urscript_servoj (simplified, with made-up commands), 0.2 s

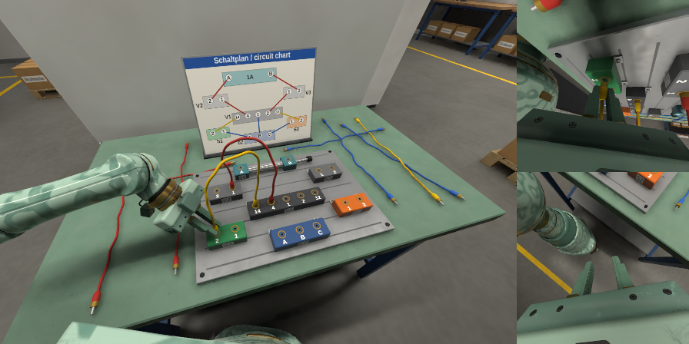R joints 118 128 -94 134 152 -117 -19, 213 -419 180, 15 41 -90, 94 -34 1, 34. L joints 48 62 -57 128 115 -74 -26, 336 139 75, -10 -64 -76, 99 -16 0, 13. Torso joints 342. Base. Head 6 47. Camera 142 8 498, 67 7 -74, 11 -99 0
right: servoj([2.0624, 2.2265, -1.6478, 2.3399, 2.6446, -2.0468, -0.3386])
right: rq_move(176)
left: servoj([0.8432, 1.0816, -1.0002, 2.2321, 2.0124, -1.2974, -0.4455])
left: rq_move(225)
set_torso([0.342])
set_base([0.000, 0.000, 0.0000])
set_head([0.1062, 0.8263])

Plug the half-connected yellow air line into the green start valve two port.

right: servoj([2.0623, 2.2227, -1.6478, 2.3383, 2.6445, -2.0458, -0.3369])
left: servoj([0.8262, 1.0719, -1.0089, 2.2183, 1.9870, -1.2903, -0.4569])
left: rq_move(255)
set_base([0.000, 0.000, -0.0002])
